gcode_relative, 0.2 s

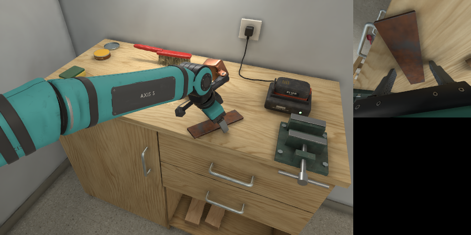R 837 327 16, 45 6 -89, -11 99 1, 80. Camera 493 -188 573, 27 70 -67, 93 -37 -1

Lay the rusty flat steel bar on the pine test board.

G91 G1 X0.2 Y0.1 Z-0.4 A0.0 B0.0 C0.0 S40.0
